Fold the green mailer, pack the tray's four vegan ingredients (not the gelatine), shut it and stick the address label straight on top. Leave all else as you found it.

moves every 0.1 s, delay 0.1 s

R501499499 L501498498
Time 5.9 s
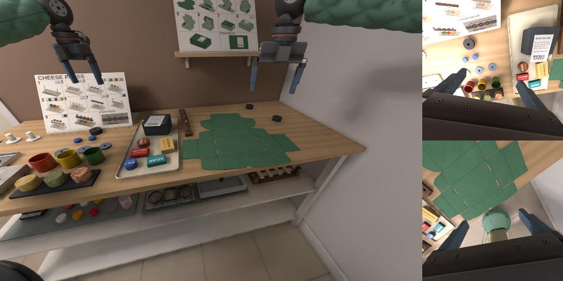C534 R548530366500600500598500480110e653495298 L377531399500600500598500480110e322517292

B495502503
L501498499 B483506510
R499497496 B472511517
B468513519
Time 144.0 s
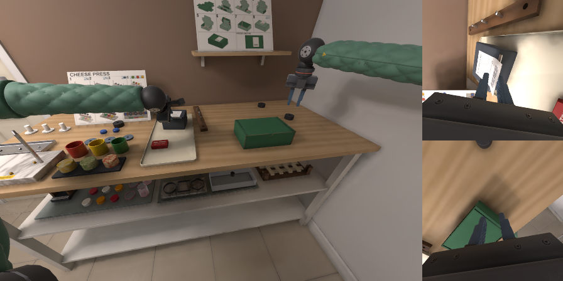C534 R598560415500600500590500456028e658516303 L448574416500564577500577436012e334526321

L501498498500500500496
hold
L501498499500500500497
hold
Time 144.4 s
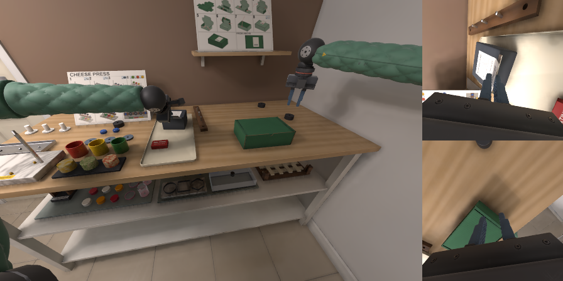C534 R598560415500600500590500456028e658516303 L449574416500564577500577436000e334526321

L501498499
L501494497
L501488496
L501482495e504492502
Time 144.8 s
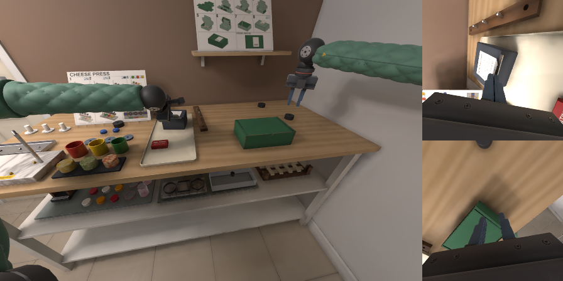C534 R598560415500600500590500456028e658516303 L449572415500564577500577436000e334525320

L501476497e505489502
L501473498e505489502
L500472499
L500472499
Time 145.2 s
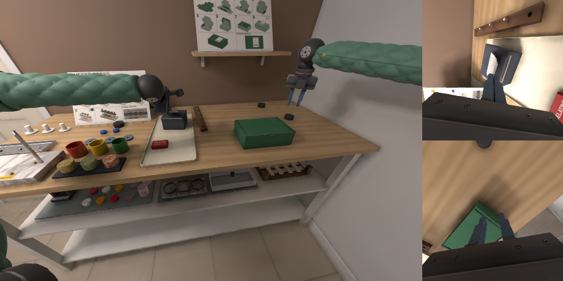C534 R598560415500600500590500456028e658516304 L449562415500564577500577436000e334522319

L501475499
L501485499
hold
L500498499
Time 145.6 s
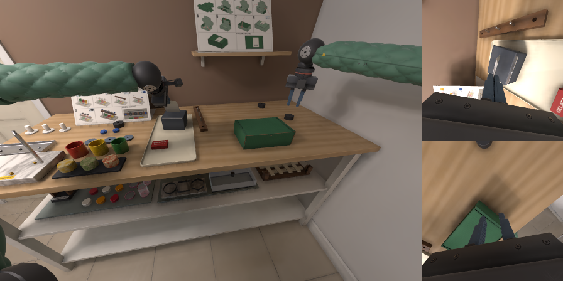C534 R598560415500600500590500456028e658516304 L449555415500564577500577436000e334520319

hold
hold
hold
L513496497
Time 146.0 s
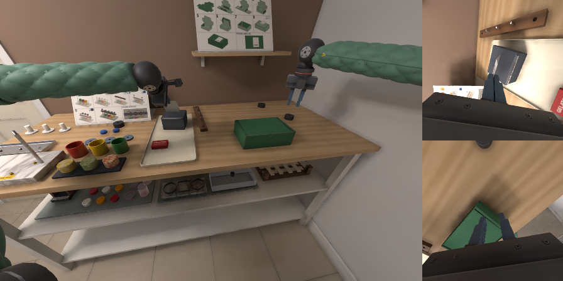C534 R598560415500600500590500456028e658516303 L448555415500564577500577436000e334520318

L527495494500499500500e523483522
L541496492500498501500e534476531
L550497491500498500500e542475536
L555498491500498500500e548476539
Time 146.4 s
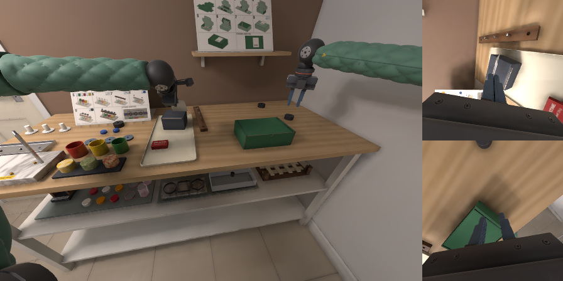C534 R598560415500600500590500456028e658516303 L464554412498564577502577436000e346511329

L556498490500498500500e552477538
L557499489500498500500e555479537
L558498489500498500500e557480535
L557498490500498500500e560483533
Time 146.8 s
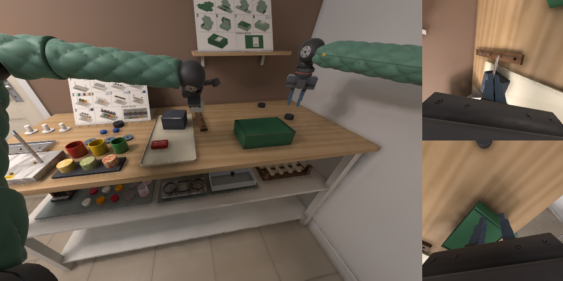C534 R598560415500600500590500456028e658516303 L488554408495564576503577436000e368500343

L557498490500498500500e561486530
L556499490501498500500e561489527
L555498491501498500500e561491524
L556498490500498500500e563492522
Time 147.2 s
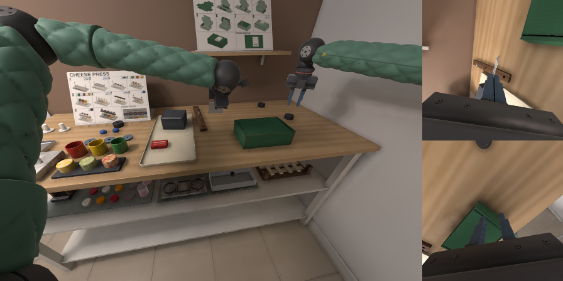C534 R598560415500600500590500456028e658516303 L513554405492564577505577436000e394493354

L555498491500498499500e562495519
L555499491500498499500e562498516
L556499491500498500500e564500514
L554498491500498500500e562501511
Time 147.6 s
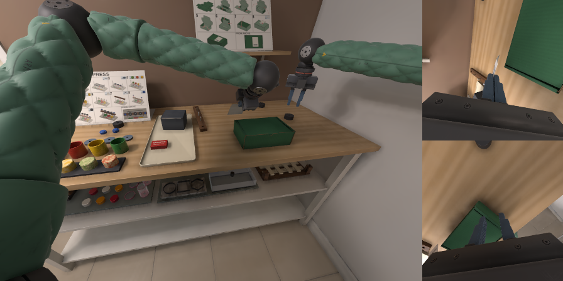C534 R597560415500600500590500456028e658516303 L538554401490564576508577436000e420490360

L553499491e561503508
L547502492501498500500e556506506
L540506493e548510506
L526511495500499499500e533512506
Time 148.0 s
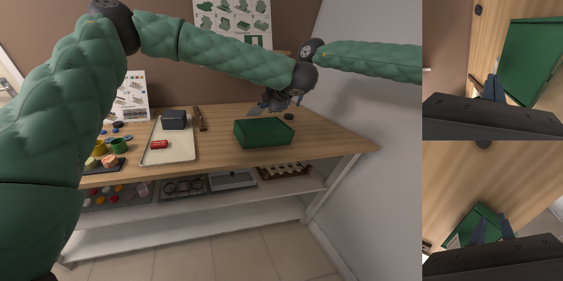C534 R597560415500600500590500456028e657516303 L559556398487564576509577437000e443490362

R496499499 L510515496
R483502497 L502516494
R469505495 L500515491
R455508493e484501518 L500515489
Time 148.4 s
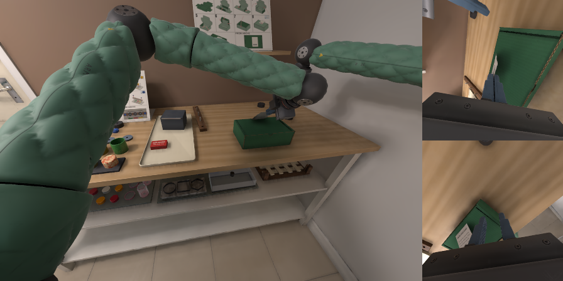C534 R590562414500600500590500456028e655516305 L562563395487564576510577437000e447493363

R447511492 L500516489
R444515491 L500516490
R447518492 L500517492
R456518493 L501516494
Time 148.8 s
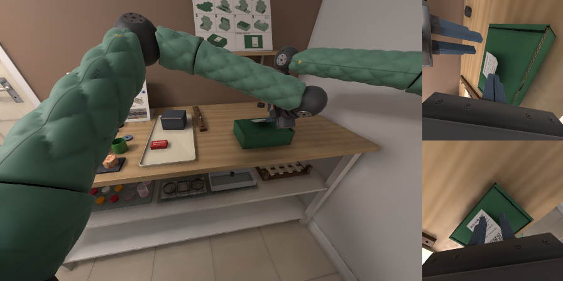C534 R568569410500600500590500456028e648516313 L563571392488564576510577437000e450497365

R470515495e486507515 L500512496e507509504
R485508497 L500506497
R495501498
hold
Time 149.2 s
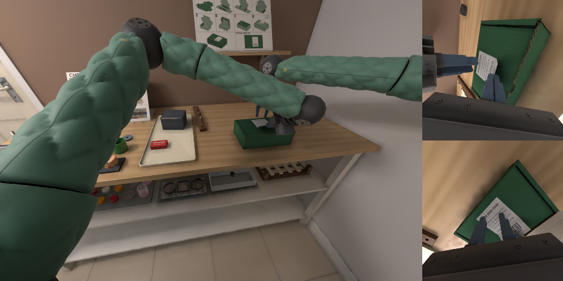C534 R560573409500600500590500456028e646517316 L563575391487564576510577437000e452498365

hold
hold
hold
R498498499 L497498499
R497498500 L496498500
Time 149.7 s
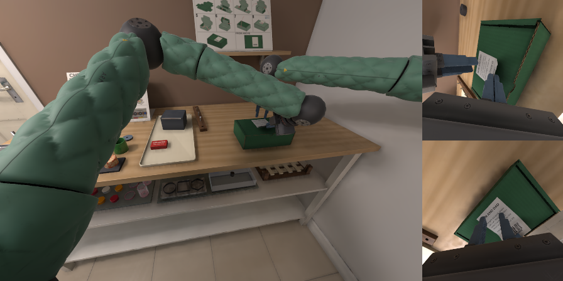C534 R560573409500600500590500456028e645517316 L563575390488564576510577437000e451498365

hold
R498498499 L498499500
hold
hold
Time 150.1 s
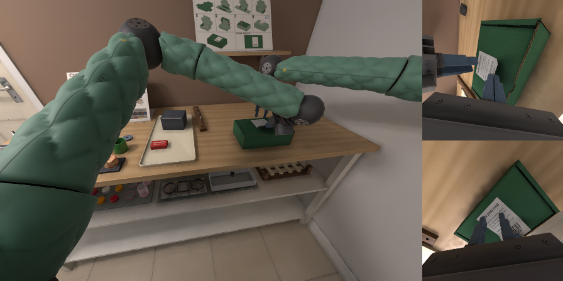C534 R560573409500600500590500456028e645517316 L563575391488564576510577437000e451498365

R499505499
R498512499 L499498499500500500514
R499515500
R499513500
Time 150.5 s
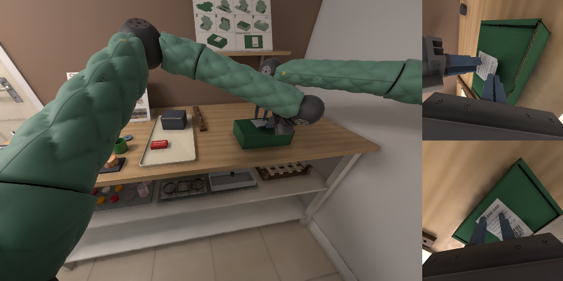C534 R559578409500600500590500456028e645519317 L563575391488564576510577436014e451498365

R499508499
hold
hold
L499499498
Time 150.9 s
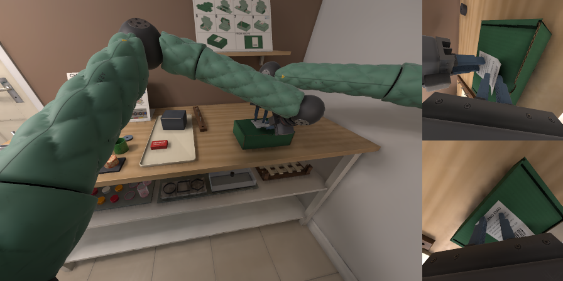C534 R560579410500600501590501456028e646520317 L563575391488564576510577437014e451498365

L500496490
R499503498 L501491479
L499483469
R499502498 L494477461500500500540e503487493
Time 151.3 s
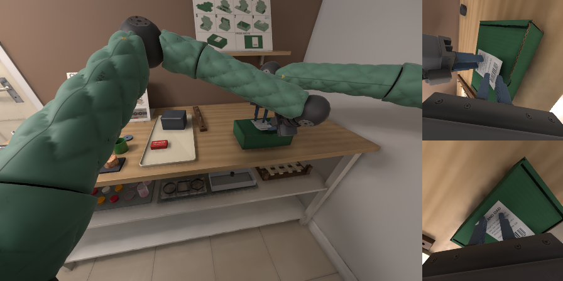C534 R560579410499600501590501456028e646520317 L563571383488564576510577437014e452496364

R499498498 L487474458500500500540e495483492
R499492497 L479473458500500500540e489484492
R500489490 L467476466500500500540e476487494
R501490481 L457480475500499500526e465486494
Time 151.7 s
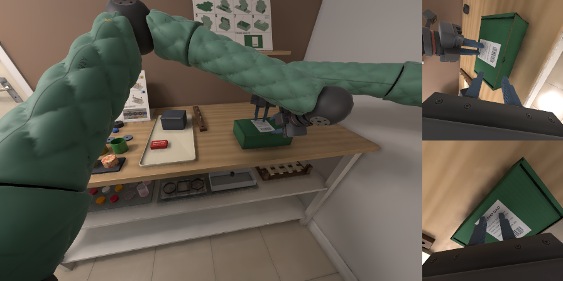C534 R560577408500600500590500457028e646519316 L554561366488564576510577437058e446487359

R502496478 L452485482e462475485
R503503479 L453488486e461475484
R502509486 L462491490e466489491
R500511495 L472494493e474500498
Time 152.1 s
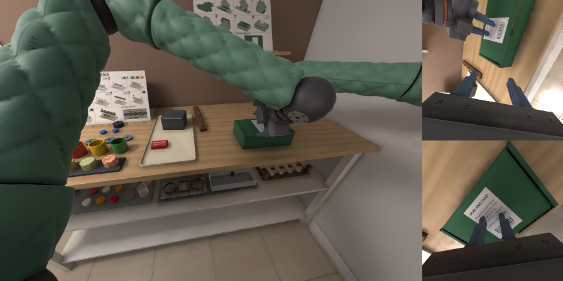C534 R561578400500600501590500456028e652519312 L536556360488564576510577437066e430477354

R499508500 L485497497e486503501
R499502500 L494497499
R499497500 L499499500500500500500
R499491498
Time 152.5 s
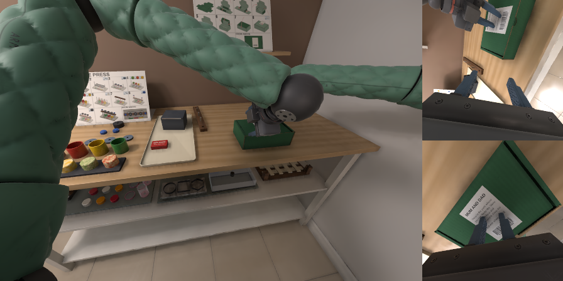C534 R561579400500600500590500457028e652520312 L533555360488564576510577437066e427477353

R500488491
R501489482e505496493 L498497498
R502496477e508499491
R503503478
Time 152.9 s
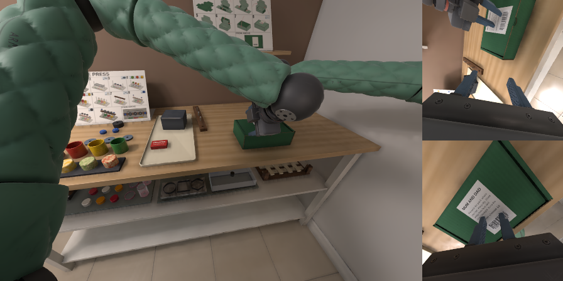C534 R562576394500600500590500456028e655517308 L533555359488564576510577437066e427476352

R502510487
R500512496
R498508500
R498502499
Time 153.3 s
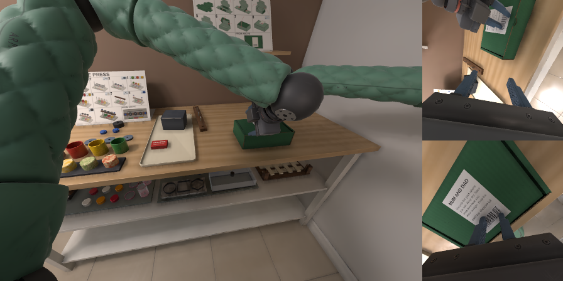C534 R563579391500600501590500456028e656519306 L532555360488564576510577437066e426477353

R499496499
R499489499
R499477499
R502469499500500500538e496489500
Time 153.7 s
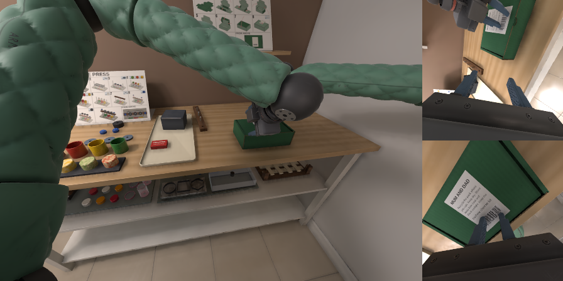C534 R563575391500600500590500456028e656518306 L532555359488564576510577437066e426477352

R518466501e503489492
R535469503
R547477504
R552482505
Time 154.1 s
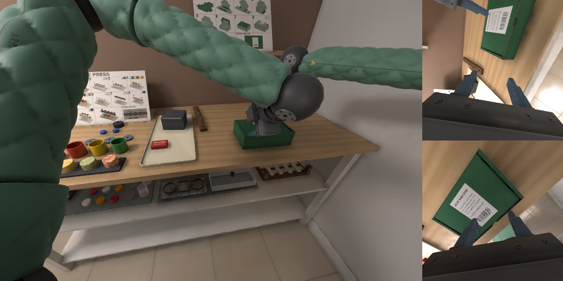C534 R576563392499600500590501456066e661515299 L533555359488564576510577437066e427477353

R554485505e515504482
R552485504e513503483
R550485504e511504486
R547486504e509505489
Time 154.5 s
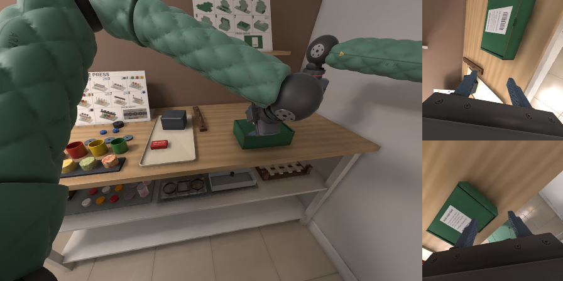C534 R599557395499600500590501456066e668516289 L532555359488564576510577437066e426477353

R539488503e506504493
R528491502
R513494501
R503497500
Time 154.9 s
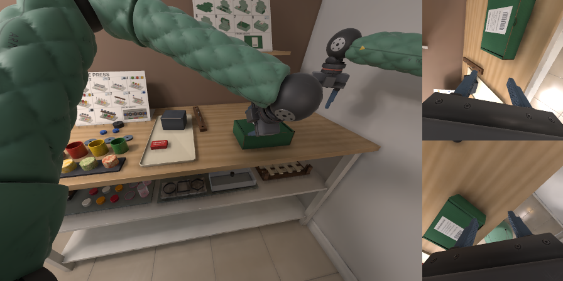C534 R612554396499600500590501456066e671516285 L532555360488564576510577437066e426477353

hold
hold
hold
hold
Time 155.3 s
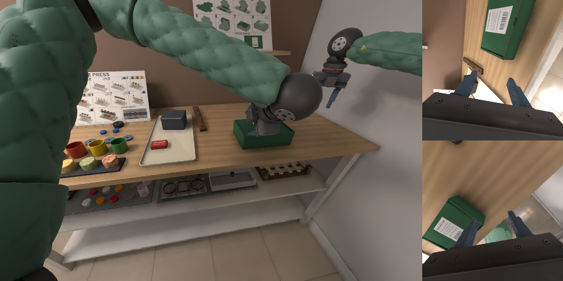C534 R612554396500600500590500456066e671516285 L532555360488564576510577437066e426477353

hold
hold
hold
hold
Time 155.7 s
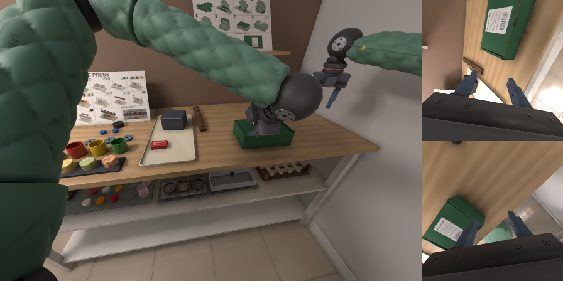C534 R612554396500600500590500456066e671516285 L532555360488564576510577437066e426477353

hold
hold
hold
hold
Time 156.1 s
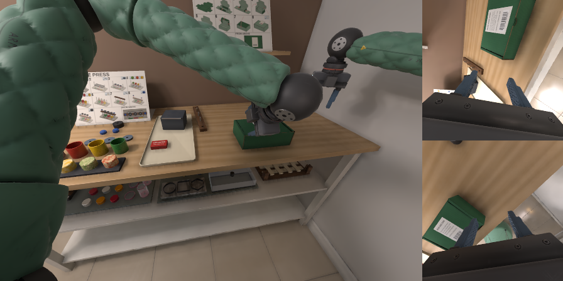C534 R612554396500600500590500456066e671516285 L532555360488564576510577437066e426477353

done
